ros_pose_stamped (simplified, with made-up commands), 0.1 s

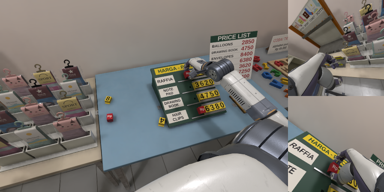R 506 -549 132, 33 -9 -94, 91 -25 34, 28, tips 15 25 124, 24 68 125, 6 69 125, -10 43 56, -22 42 51. L 470 390 206, 0 1 -100, -97 -25 0, 37, tips 15 -20 124, 24 -73 125, 6 -73 125, -10 -41 66, -21 -39 59. Base. Head -31 49. Camera 117 -40 638, 56 -33 -76, -51 -86 0
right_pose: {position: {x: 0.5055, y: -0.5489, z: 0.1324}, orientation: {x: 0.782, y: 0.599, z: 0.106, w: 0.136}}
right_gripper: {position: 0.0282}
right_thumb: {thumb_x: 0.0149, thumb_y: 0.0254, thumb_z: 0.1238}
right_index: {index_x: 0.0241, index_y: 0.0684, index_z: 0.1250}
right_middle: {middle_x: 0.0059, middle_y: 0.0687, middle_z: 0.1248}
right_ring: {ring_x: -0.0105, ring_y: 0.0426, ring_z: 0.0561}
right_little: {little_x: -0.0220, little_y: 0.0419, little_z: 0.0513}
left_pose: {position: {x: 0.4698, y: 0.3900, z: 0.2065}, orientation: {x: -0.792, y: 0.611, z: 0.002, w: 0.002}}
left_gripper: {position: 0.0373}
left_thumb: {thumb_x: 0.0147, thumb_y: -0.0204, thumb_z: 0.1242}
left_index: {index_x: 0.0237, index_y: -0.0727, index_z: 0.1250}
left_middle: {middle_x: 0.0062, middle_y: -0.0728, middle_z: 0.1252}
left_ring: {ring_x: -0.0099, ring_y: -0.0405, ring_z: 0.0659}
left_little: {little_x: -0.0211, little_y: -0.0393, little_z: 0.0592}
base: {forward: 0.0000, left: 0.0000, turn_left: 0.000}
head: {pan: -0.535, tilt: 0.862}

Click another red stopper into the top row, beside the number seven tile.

right_pose: {position: {x: 0.5078, y: -0.5492, z: 0.1271}, orientation: {x: 0.782, y: 0.599, z: 0.106, w: 0.136}}
right_gripper: {position: 0.0133}
right_thumb: {thumb_x: 0.0189, thumb_y: 0.0600, thumb_z: 0.1099}
right_index: {index_x: 0.0218, index_y: 0.0505, index_z: 0.1190}
right_middle: {middle_x: 0.0053, middle_y: 0.0518, middle_z: 0.1178}
right_ring: {ring_x: -0.0102, ring_y: 0.0425, ring_z: 0.0562}
right_little: {little_x: -0.0214, little_y: 0.0414, little_z: 0.0515}
left_gripper: {position: 0.0375}
left_thumb: {thumb_x: 0.0149, thumb_y: -0.0209, thumb_z: 0.1242}
left_index: {index_x: 0.0237, index_y: -0.0724, index_z: 0.1250}
left_middle: {middle_x: 0.0062, middle_y: -0.0725, middle_z: 0.1252}
left_ring: {ring_x: -0.0100, ring_y: -0.0404, ring_z: 0.0651}
left_little: {little_x: -0.0212, little_y: -0.0394, little_z: 0.0584}
base: {forward: 0.0000, left: -0.0001, turn_left: 0.000}
head: {pan: -0.533, tilt: 0.862}
